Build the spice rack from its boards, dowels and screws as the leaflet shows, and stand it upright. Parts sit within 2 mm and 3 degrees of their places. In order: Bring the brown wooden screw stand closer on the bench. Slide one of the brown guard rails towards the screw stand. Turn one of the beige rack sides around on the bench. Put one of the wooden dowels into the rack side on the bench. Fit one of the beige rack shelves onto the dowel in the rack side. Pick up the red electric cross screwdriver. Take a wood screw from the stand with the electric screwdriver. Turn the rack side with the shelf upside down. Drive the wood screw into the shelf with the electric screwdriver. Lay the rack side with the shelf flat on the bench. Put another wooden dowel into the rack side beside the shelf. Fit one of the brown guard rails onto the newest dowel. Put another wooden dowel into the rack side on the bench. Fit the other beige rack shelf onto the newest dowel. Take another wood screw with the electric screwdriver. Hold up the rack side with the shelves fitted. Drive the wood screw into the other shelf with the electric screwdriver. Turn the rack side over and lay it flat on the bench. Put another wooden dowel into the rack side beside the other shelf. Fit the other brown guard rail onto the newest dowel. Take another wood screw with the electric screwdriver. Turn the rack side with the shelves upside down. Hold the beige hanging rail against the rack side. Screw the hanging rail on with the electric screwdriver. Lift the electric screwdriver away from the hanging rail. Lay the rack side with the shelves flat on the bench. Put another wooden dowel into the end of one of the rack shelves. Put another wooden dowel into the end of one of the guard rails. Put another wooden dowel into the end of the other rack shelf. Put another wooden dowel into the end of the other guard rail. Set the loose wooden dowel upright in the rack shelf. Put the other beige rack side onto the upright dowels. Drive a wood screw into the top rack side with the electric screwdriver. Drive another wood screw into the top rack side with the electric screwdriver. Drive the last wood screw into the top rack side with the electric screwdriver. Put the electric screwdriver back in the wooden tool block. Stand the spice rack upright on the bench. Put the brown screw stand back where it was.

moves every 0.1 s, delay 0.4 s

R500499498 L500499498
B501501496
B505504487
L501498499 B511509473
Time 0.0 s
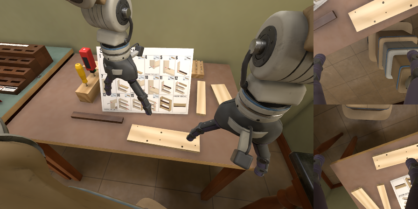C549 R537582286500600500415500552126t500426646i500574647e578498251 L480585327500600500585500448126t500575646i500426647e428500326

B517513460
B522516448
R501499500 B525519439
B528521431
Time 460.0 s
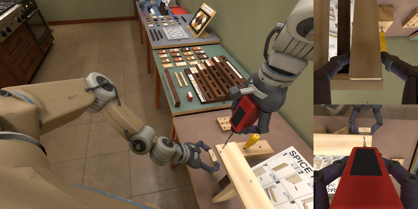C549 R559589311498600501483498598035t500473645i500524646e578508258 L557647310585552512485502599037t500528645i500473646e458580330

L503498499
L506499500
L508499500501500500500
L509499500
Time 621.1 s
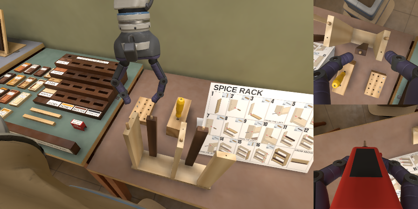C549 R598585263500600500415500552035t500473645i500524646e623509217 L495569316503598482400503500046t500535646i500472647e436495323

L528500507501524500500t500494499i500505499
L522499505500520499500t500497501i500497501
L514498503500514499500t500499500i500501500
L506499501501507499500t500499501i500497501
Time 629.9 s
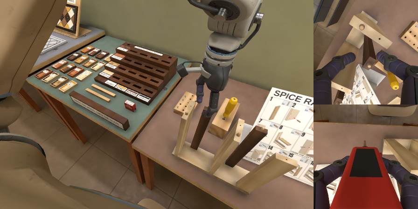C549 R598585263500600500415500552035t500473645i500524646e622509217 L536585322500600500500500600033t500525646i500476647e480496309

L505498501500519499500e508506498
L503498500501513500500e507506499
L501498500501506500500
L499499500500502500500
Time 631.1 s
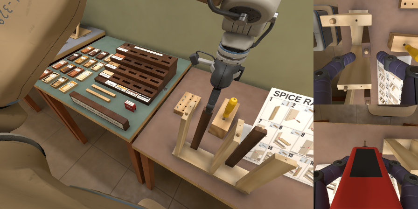C549 R598585263500600500415500552035t500473645i500524646e622509217 L541588324500600500548500588033t500525646i500476647e486501309

L498509499
hold
hold
hold
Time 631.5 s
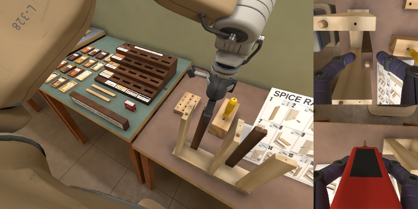C549 R598585263500600500415500552035t500473645i500524646e622509217 L541597324501600500546500589033t500525646i500476647e487506312

hold
Lt500495500i500505500
hold
Lt500495500i500505500
Lt500495500i500506500
Lt500495500i500505500
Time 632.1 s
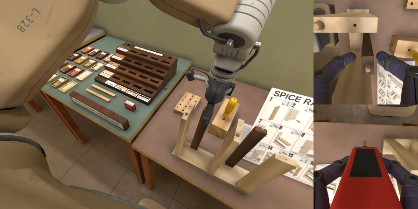C549 R598585263500600500415500552035t500473645i500524646e622509217 L541598324501600500546500589032t500525646i500476647e487506313

Lt500495500i500506500
Lt500501500i500506500
Lt500501500i500506500
Li500506500
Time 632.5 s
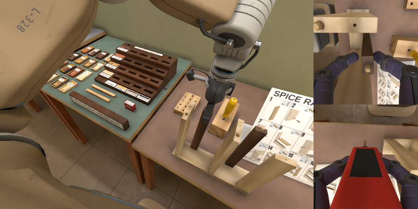C549 R597585263500600500415500552035t500473645i500524646e622509217 L541598324501600500546500589018t500518646i500483647e487506313

Lt500491497i500510495
Lt500476489i500530482
Lt500464478i500545464
Lt500462475i500548458
hold
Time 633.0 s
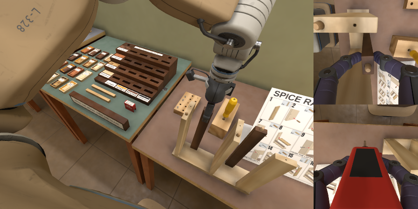C549 R598585263500600500415500552035t500473645i500524646e622509217 L541598324501600500546500589013t500518646i500489647e487506313

hold
hold
hold
L498497500
hold
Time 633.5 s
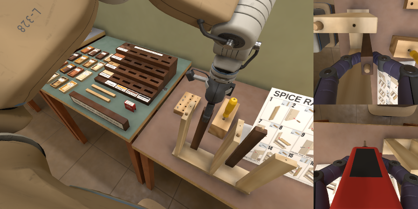C549 R597585263500600500415500552035t500473645i500524646e622509217 L541598324501600500547500589009t500515645i500490646e487506313

hold
L498498499501503500500
L498498499501506500500
L498499499500507500500
L498499499500506500500
L498499499500504500500
hold
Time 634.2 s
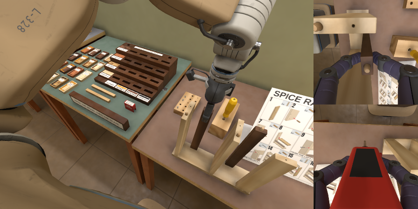C549 R597585263500600500415500552035t500473645i500524646e622509217 L541598324500600500550500587009t500515645i500490646e487506312

hold
hold
hold
hold
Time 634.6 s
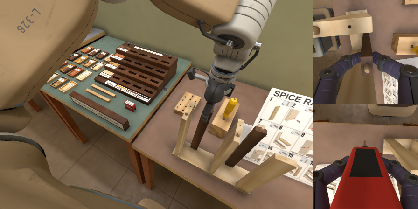C549 R597585263500600500415500552035t500473645i500524646e622509217 L541598324500600500555500584008t500515645i500490646e487506312

L498500499
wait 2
Lt500480490i500529483
Lt500499500i500501500
Lt500502500i500498500
Lt500504500i500496500
Lt500506500i500491500
Lt500507500i500490500
Li500493500
Lt500500501i500497500
hold
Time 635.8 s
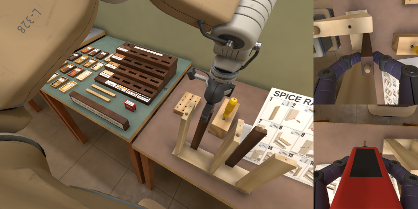C549 R598585263500600500415500552035t500473645i500524646e622509217 L541598324500600500555500583016t500519645i500487646e487506312

hold
hold
hold
L498498500t500494500i500504500
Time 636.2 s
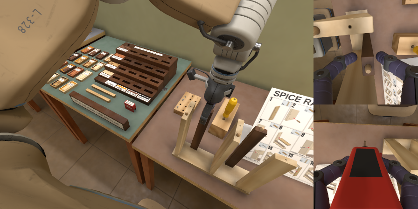C549 R597585263500600500415500552035t500473645i500524646e622509217 L541598323500600500555500583028t500524646i500479646e487506312

Le501505503
L498498500t500494500i500504500
Lt500499499i500504500
Li500504500
Li500504500
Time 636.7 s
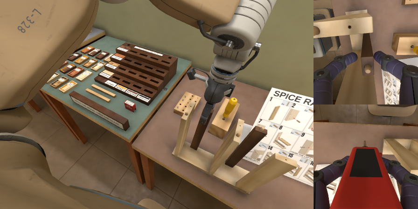C549 R597585263500600500415500552035t500473645i500524646e622509217 L541598324500600500555500583021t500518646i500481646e487506313

Li500504500
Lt500501500i500504500
Li500504500
Li500501500
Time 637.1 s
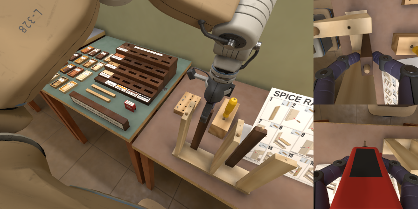C549 R597585263500600500415500552035t500473645i500524646e622509217 L541598324500600500555500583015t500518646i500486646e487507313

Lt500486495i500519491
Lt500472486i500537475
Lt500463476i500548458
hold
L498499500500499499500t500465477i500548459
L498499500500497499500
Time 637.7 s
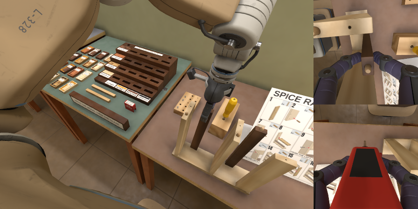C549 R598585263500600500415500552035t500473645i500524646e622509217 L541598324500600500555500583009t500516645i500490646e487507313

L498499499500496500500t500466478
L499499499500496500500
L498499499500497500500
hold
hold
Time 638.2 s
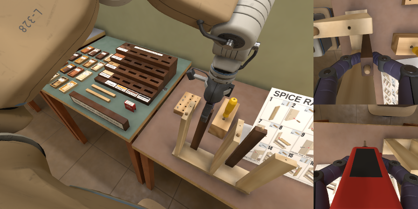C549 R597585263500600500415500552035t500473645i500524646e622509217 L541598324501600500553500585009t500515644i500490645e487507313

Lt500471484i500542470
Lt500488495i500518491
Lt500501500i500499500
Lt500503500i500497500
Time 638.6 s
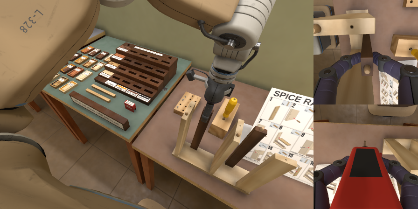C549 R597585263500600500415500552035t500473645i500524646e622509217 L541598324500600500550500587009t500515644i500490645e487507314

Lt500504500i500496500
L499500500t500507500i500490500
Lt500508501i500490501
Lt500504501i500493501
Lt500500501
hold
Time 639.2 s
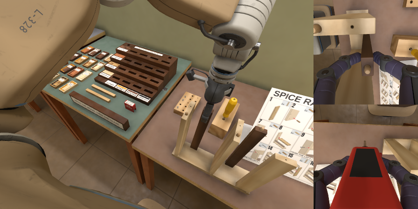C549 R597585263500600500415500552035t500473645i500524646e622509217 L541598324500600500550500587016t500519645i500486646e487507314

hold
hold
L498488499t500505500i500495500
L498476499t500517500i500483500
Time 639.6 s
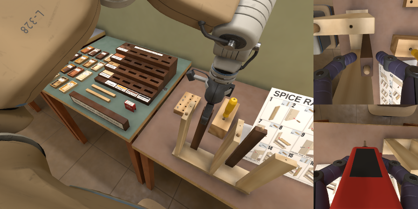C549 R597585263500600500415500552035t500473645i500524646e622509217 L541598324500600500550500587029t500523646i500478647e487507314

L498465499t500528500i500472500
L498460499t500531500i500468500
L498465500
L498475499
L498486500
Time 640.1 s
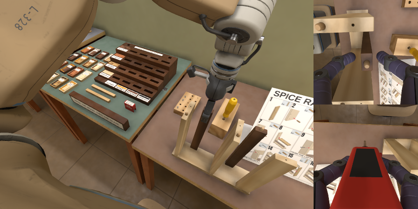C549 R597585263500600500415500552035t500473645i500524646e622509217 L541592324501600500550500587046t500533646i500470647e486503311

hold
hold
hold
hold
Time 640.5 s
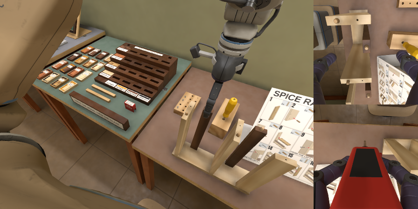C549 R598585263500600500415500552035t500473645i500524646e622509217 L541579324501600500550500587100t500559646i500442647e485498307

B502498495
B506494487
B510489478
B513485469
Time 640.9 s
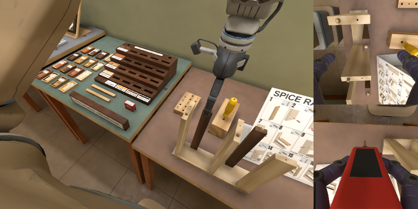C549 R597585263500600500415500552035t500473645i500524646e622509217 L541579324500600500550500587101t500559646i500442647e485498307

B517481459
B521477451
B524473443
B526469437
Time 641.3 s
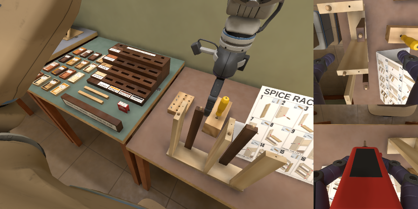C549 R598585264500600500415500552035t500473645i500524646e623509217 L542579324501600500550500587101t500559646i500442647e486498307

B529467431
B531464425
B532462422
B533460419
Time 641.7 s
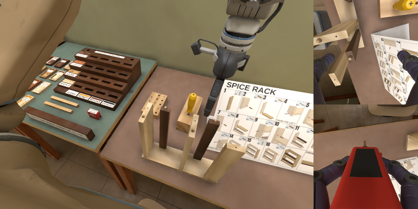C549 R598585263500600500415500552035t500473645i500524646e623509217 L541579324500600500550500587101t500559646i500442647e485498307

B533460419
B533460418
B534459417
B532461421
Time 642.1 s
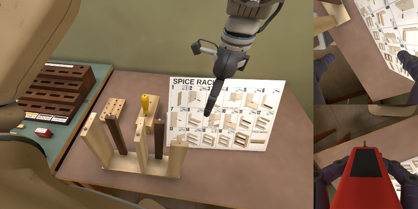C549 R598585263500600500415500552035t500473645i500524646e622509217 L541579324500600500550500587101t500559646i500442647e485498306

B531462424
B530464426
B528468433
B526470438
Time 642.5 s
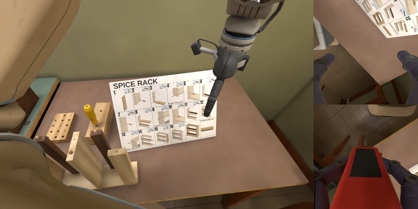C549 R597585263500600500415500552035t500473645i500524646e622509216 L541579324500600500550500587101t500559646i500442647e484498306

B523473445
B520477452
B517481460
B513486470
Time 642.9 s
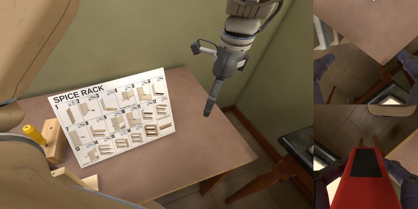C549 R597585263500600500415500552035t500473645i500524646e622509217 L541579324500600500550500587101t500559646i500442647e484498307

B509490479
B505495488
B504502496
B508513499
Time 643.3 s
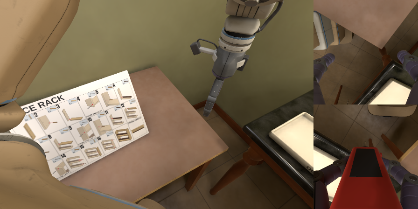C549 R597586263500600500415500552035t500473645i500524646e621509217 L541579324500600500550500587101t500559646i500442647e483498307

B515525500
B518531500
Li500499500 B516528500
B509516500
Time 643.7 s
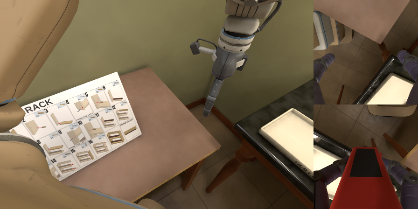C549 R597585264500600501415500552035t500473645i500524646e621509219 L541579325500600500550500587101t500559646i500442647e483498309

hold
hold
L501498495
hold
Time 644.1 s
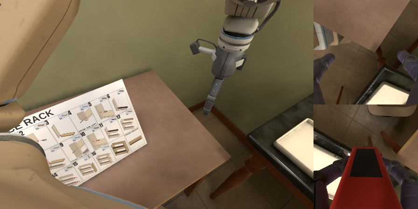C549 R598585263500600499415501552035t500473645i500524646e623509215 L541579323501600499550501587101t500559646i500441647e486498304

hold
hold
hold
hold
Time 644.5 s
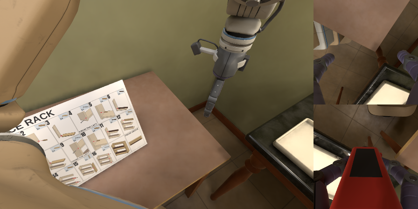C549 R597585264500600500415500552035t500473645i500524646e622509218 L541579324500600500550500587101t500559646i500441647e484498308

hold
L491499503500494499500
L484499507500488499500
L476499510499482498500
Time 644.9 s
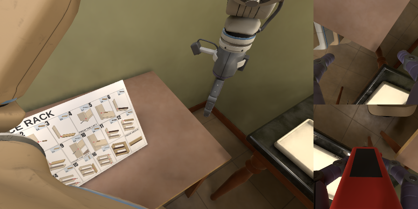C549 R598585263500600500415500552035t500473645i500524646e622509217 L541579324500600500550500587102t500559646i500441647e485498307

L470499512499476498500
L466499514500473498500
L465499515500472498500
L466499515500472497500
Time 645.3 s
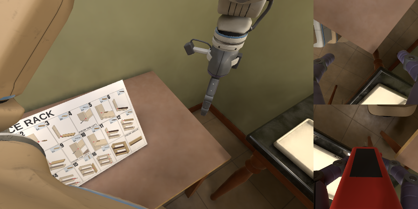C549 R597585264500600500415500552035t500473645i500524646e622509217 L536579326502600500536500593102t500559646i500441647e479497312

L466499515499471497500
L466499515499472498500
L465499515499471498500e469503510
L466499515500472498500e469503507
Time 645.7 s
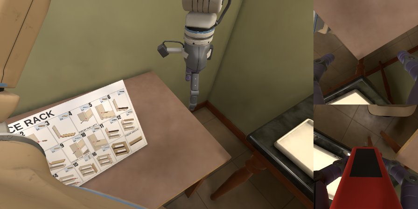C549 R598585263500600500415500552035t500473645i500524646e622509217 L522579333506600501495499600102t500559646i500441647e463497322

L466499515500472498500e469505507
L466499515499472498500e470506506
L466499515498472497500e470507505
L466500514497472497500
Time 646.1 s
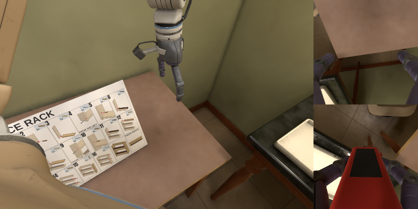C549 R598585263500600500415500552035t500473645i500524646e622509217 L509579340509600503454501589102t500559646i500441647e449499326

L466499514497472497500
L466499514497472497500
L467499514498472496500
L467499514498472496500e473503493
